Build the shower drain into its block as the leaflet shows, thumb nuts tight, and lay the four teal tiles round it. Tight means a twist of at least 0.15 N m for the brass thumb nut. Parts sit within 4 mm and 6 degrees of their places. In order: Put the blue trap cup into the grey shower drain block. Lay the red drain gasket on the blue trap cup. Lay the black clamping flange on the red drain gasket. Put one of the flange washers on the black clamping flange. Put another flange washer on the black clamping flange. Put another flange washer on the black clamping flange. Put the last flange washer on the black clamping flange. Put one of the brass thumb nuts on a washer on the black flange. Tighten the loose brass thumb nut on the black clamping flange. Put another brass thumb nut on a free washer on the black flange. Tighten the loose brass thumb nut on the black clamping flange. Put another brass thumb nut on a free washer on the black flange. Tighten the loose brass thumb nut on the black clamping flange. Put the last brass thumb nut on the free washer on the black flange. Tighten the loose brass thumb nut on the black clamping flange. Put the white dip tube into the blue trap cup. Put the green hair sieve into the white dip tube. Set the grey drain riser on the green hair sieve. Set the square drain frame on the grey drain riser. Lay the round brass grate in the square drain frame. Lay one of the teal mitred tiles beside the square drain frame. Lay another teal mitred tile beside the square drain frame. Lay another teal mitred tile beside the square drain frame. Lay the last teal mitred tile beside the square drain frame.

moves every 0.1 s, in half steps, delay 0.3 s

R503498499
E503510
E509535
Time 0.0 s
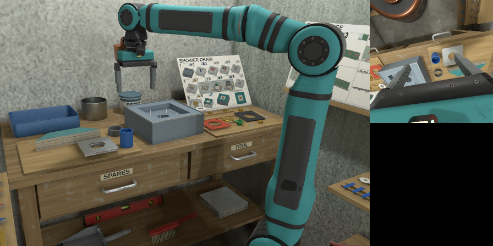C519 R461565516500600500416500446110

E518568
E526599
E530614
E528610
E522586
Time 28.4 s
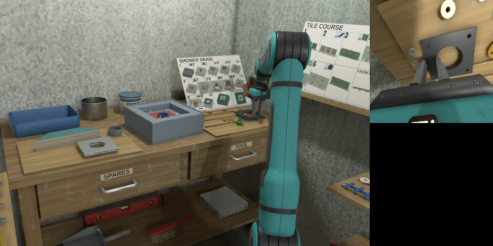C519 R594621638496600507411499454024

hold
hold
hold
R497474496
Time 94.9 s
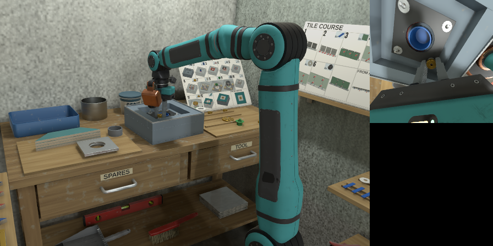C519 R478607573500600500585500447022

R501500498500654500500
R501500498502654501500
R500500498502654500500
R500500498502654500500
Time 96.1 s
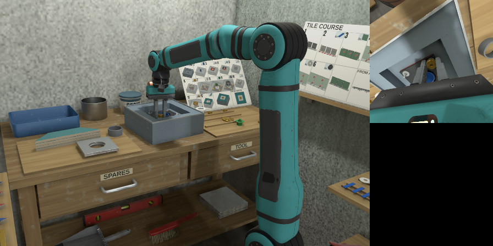C519 R478607572500600500403500477022

R500498500500654500500
R500498500500654500500
R500498500500652500500
R500498500500652500500
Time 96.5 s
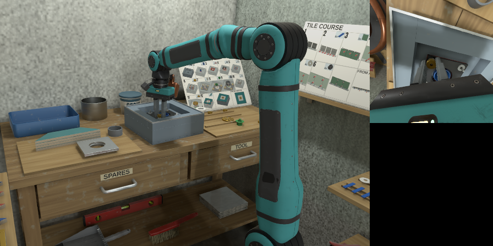C519 R477607572500600500423500563022

R502498501500652500500
R502498501500652500500
R502498500500644500500
R502498500500608500500
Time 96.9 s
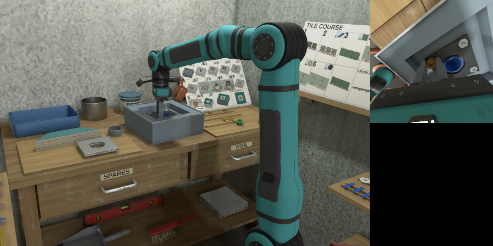C519 R477607572500600500493500600022

hold
hold
hold
hold
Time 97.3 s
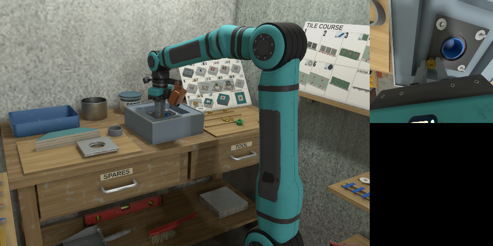C519 R477607573500600500551500586022

hold
R502498499500500500514
R502498499500500500509
hold
hold
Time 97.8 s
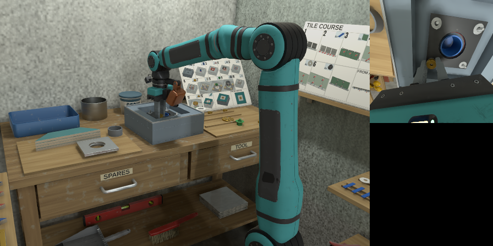C519 R477607573500600500557500582022

R502498499500494500500
R502498499500458500500
R503498498500414500500
R503498498500378500500
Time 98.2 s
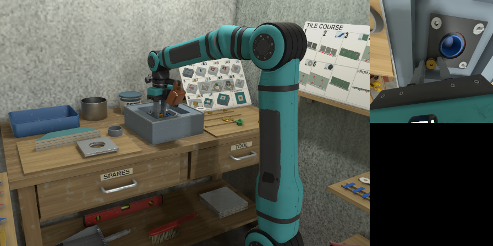C519 R477607573500600500557500582031

R501496497500362500500
R501496498500356500500
R500496498500354500500
R502498498500354500500
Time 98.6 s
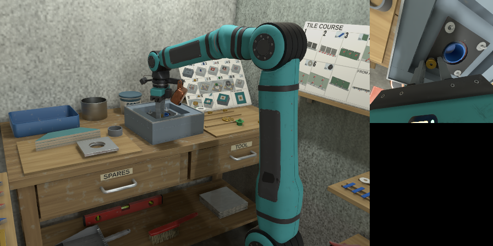C519 R478607572500600500517500598031

R503498499500354500500
R503498499502354501500
R501498498502354501500
R502498499501354502500
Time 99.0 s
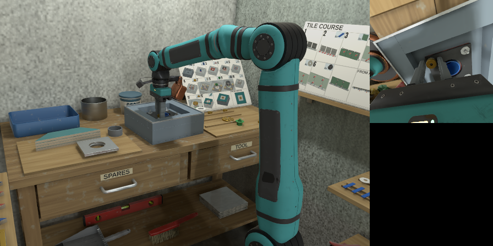C519 R477607572500600500435500576031

R502498499500354500500
R502498499500354500500
R500496500500354500500
R500496498500354500500
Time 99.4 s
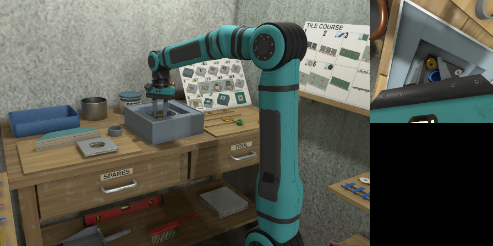C519 R478607572500600500400500508031

R501496498500352500500
R501498498500352500500
R501498498500354500500
R502498499500354500500
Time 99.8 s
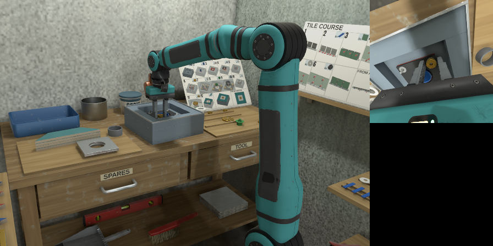C519 R477607572500600500418500443031

R502498499500354500500
R502498499500354500500
R502498500500354500500
R502496498500354500500
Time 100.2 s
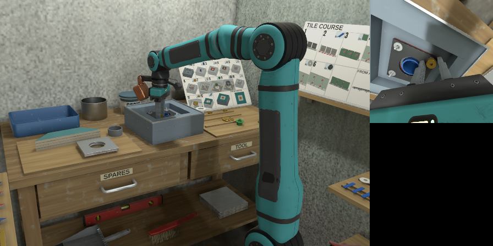C519 R477607572500600500492500400031

R501496498500354500500
R501496498500352500500
R501498498498352499500
R502498499499354498500
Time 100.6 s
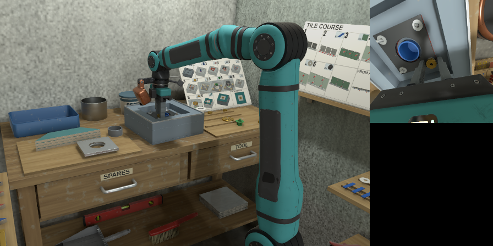C519 R478607572500600501557500418031

R502498499499362498500
R502498499500398500500
R502498500500440500500
R500498500500474500500
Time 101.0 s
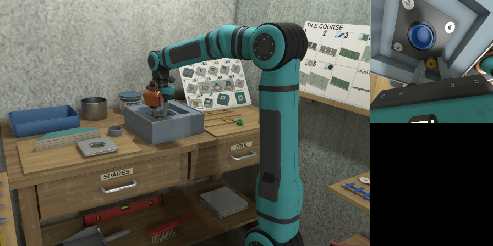C519 R477607572500600500600500491031

R500498498500492500482
hold
hold
hold
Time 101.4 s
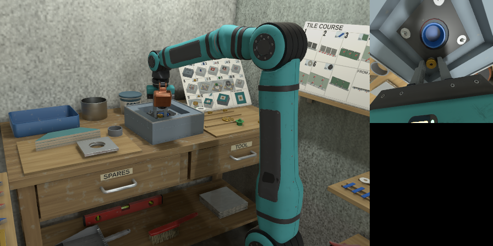C519 R477607572500600500598500517029

R502498498500508500500
R502498498500544500500
R502498498500586500500
R500498498500620500500
R500498498500638500500
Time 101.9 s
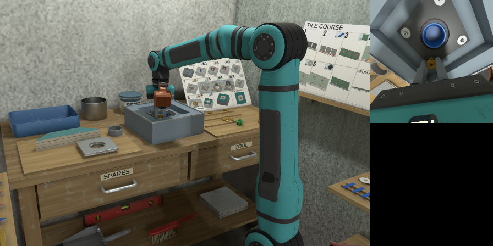C519 R477607572500600500599500516022

R502498498500644500500
R501498497500646500500
R502498499501646502500
R501498499501646501500
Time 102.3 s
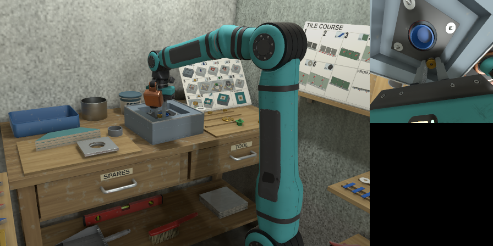C519 R478607572500600500590500456022

R501498498502646501500
R501498498500646500500
R500498498500646500500
R500498500500646500500
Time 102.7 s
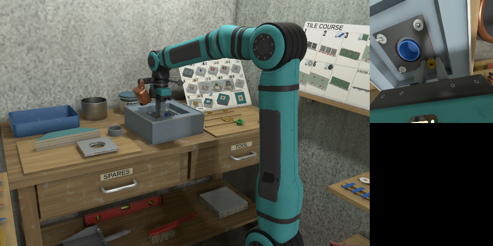C519 R478607572500600500542500409022

R500498500500646502500
R500498500501646502500
R500498500501648502500
R500498500500648500500
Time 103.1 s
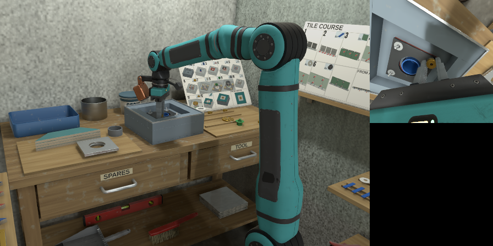C519 R478607572500600500457500410022

R500498500500648500500
R500498500500646500500
R500498500502646500500
R500498500502646500500
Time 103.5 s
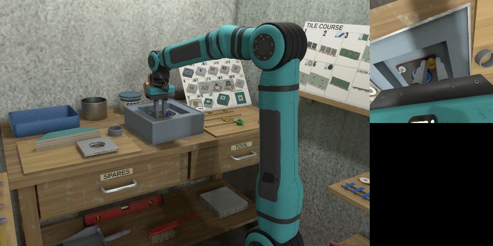C519 R478607572500600500409500458022

R502498500502646500500
R502498499500646500500
R502498499500646500500
R501498499500646500500
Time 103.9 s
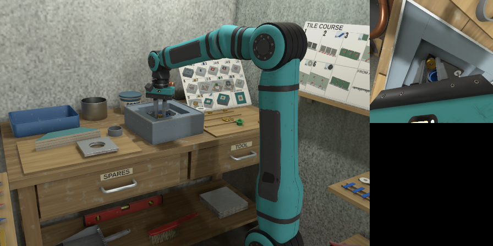C519 R477607572500600500410500543022

R503498500500646500500
R503498499500648500500
R502498499500648500500
R502498500500640500500
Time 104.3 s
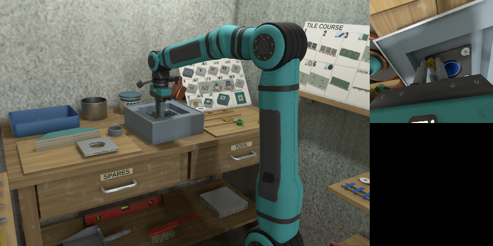C519 R477607572500600500467500594022

R502498500500602500500
R502498499500560500500
hold
hold
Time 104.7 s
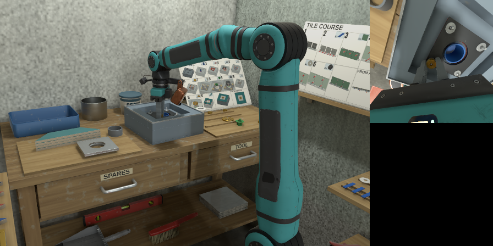C519 R477607572500600500542500591022

hold
hold
R502498499500500500514
R502498499500500500509
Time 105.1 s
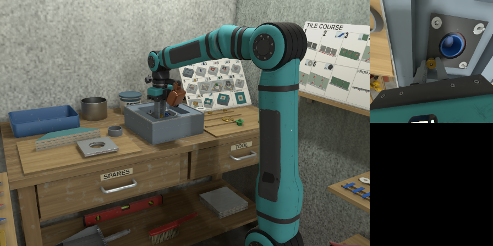C519 R477607572500600500557500582022

hold
hold
R502496499500494500500
R502496499500456500500
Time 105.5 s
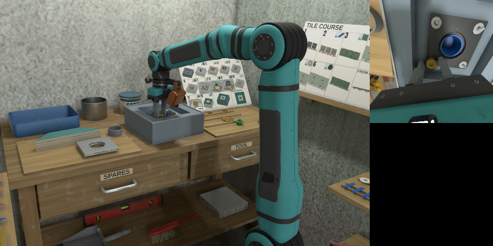C519 R477607572500600500557500582031

R502496499500414500500
R502498499500378500500
R501498497500362500500
R501498498500356500500
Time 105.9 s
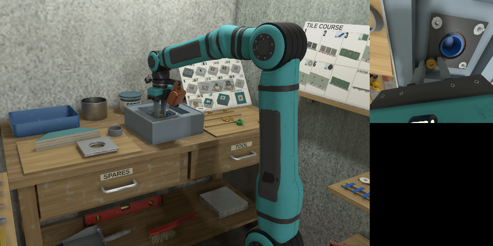C519 R477607572500600500549500587031

R502498498500354500500
R502498498500354500500
R501498498500354500500
R501498498502354501500
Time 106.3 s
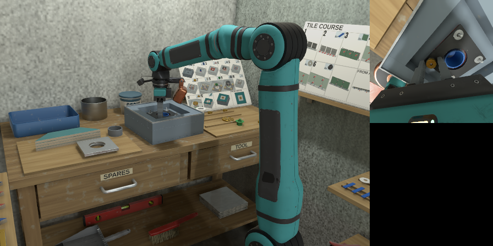C519 R477607572500600500479500598031

R501496498502354501500
R502496499501354502500
R502496499500354500500
R502498499500354500500
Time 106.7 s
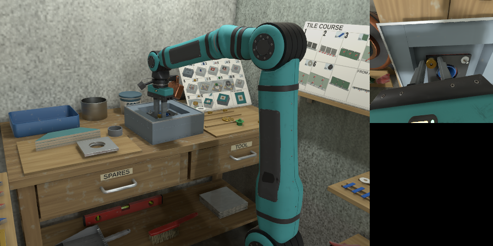C519 R477607572500600500416500554031

R502498500500354500500
R502498498500354500500
R501498498500354500500
R501498498500352500500
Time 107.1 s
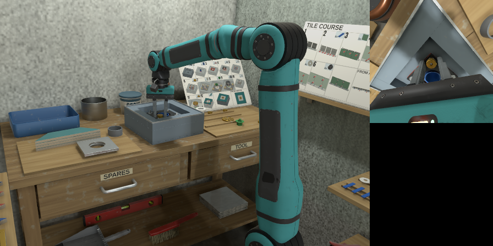C519 R477607572500600500402500479031

R501498498500352500500
R502498499500354500500
R502498499500354500500
R500498500500354500500
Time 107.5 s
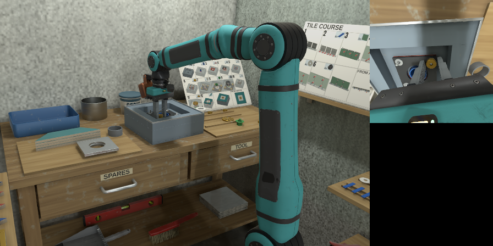C519 R477607572500600500446500416031

R500498500500354500500
R500498500500354500500
R503496499500354500500
R503496499498354499500
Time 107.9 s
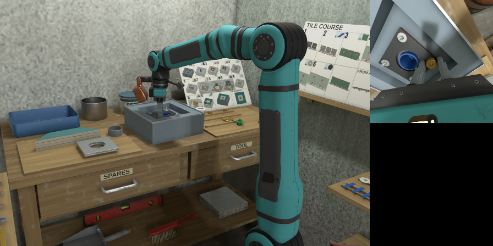C519 R477607572500600501521500402031

R501498498498354499500
R502498499499354498500
R502498499500360500500
R501498498500396500500
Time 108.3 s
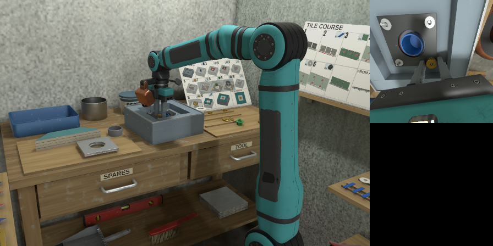C519 R478607572500600501584500445031

hold
R500498498500474500500
R500498500500492500482
hold
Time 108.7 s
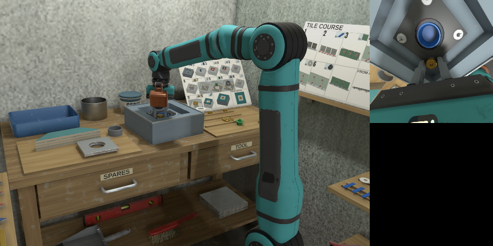C519 R478607572500600500599500511031

hold
hold
R500498498500508500500
R500498498500544500500
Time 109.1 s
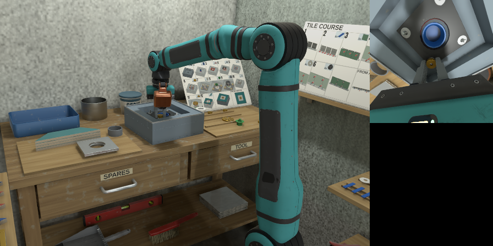C519 R477607572500600500598500518022

R500498498500586500500
R502498498500620500500
R502498500500638500500
R502498500500644500500
R502498499500646500500
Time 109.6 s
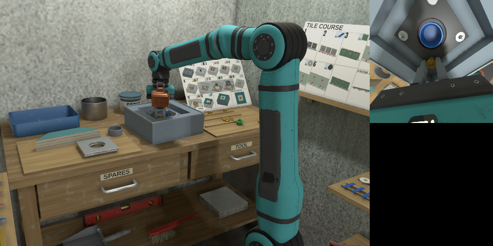C519 R477607572500600500600500500022

R502498499500646500500
R501498499500646500500
R501498498500646500500
R501498498500646500500
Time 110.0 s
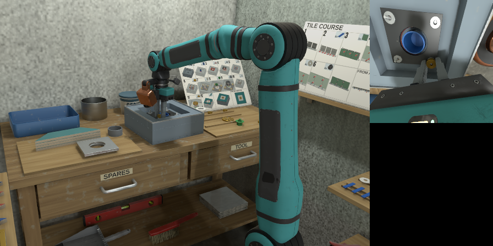C519 R477607572500600500567500426022

R500498498500648500500
R500498500500648500500
R502498500500646500500
R502498499500646500500
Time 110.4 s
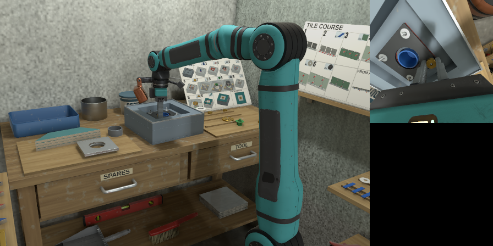C519 R477607572500600500495500400022

R502498499500646500500
R501498499500646500500
R501498498502646501500
R501498498502646501500
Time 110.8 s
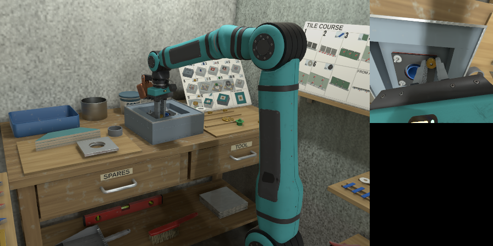C519 R477608572500600500433500426022

R500498498500648500500
R502498500500648500500
R502498500500648500500
R502498499500646500500
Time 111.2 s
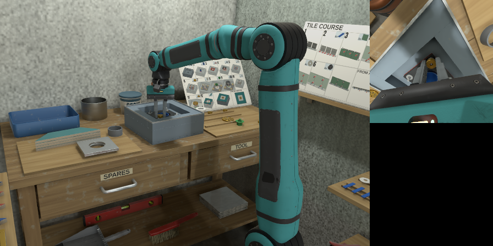C519 R477608572500600500400500505022

R502498499500646500500
R501498499500646500500
R501498498500646500500
R501498498500646500500
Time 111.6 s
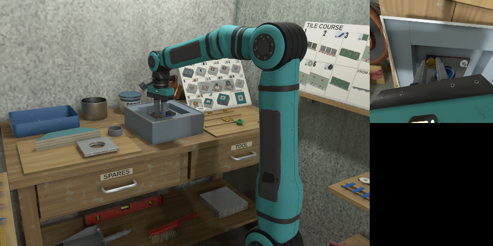C519 R477608572500600500433500575022

R500498498500646500500
R502498500500640500500
R502498500500604500500
hold
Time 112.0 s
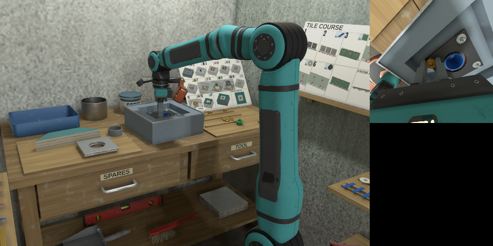C519 R477608572500600500505500600022

R502498499500526500500
hold
hold
hold
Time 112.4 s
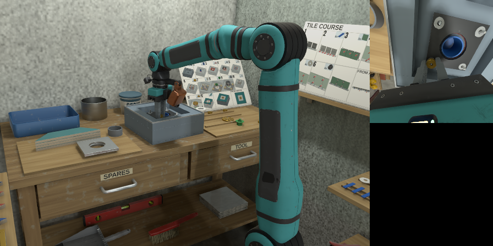C519 R477608572500600500554500584022

R502498499500500500514
R502498499500500500509
hold
hold
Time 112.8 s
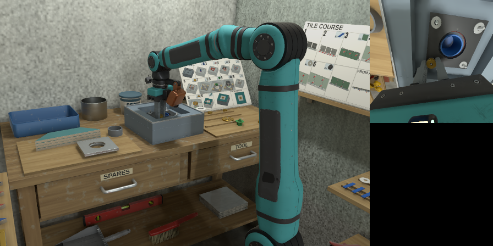C519 R477608572500600500557500582022

R502496499500492500500
R502496499500456500500
R502496499500414500500
R502498499500380500500
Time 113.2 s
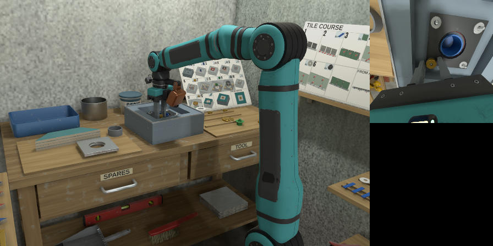C519 R478608572500600500557500582031

R499498498500362500500
R499498498500356500500
R500498498500354500500
R502498498500354500500
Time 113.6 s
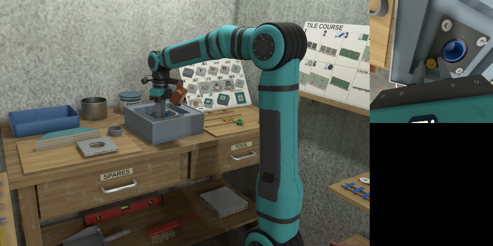C519 R478608572500600500518500598031

R503498499500354500500
R503498499500354500500
R501498498502354501500
R502496499501352502500
